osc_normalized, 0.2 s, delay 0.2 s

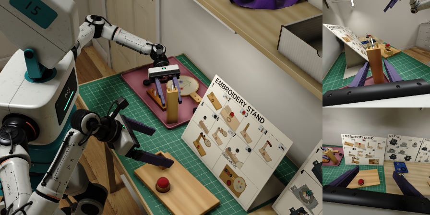R 482 -196 345, 66 38 -64, 50 -86 0, 128. L 462 287 111, 35 -89 -31, -93 -36 0, 57. Base. Camera 621 -1086 1275, -11 75 -65, 99 14 0

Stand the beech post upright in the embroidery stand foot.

[0.000, 0.000, 0.000, 0.000, 0.000, 0.000, -1.00, 0.002, -0.009, 0.016, 0.123, 0.046, 0.000, 0.10, 0.000, 0.000, 0.000]
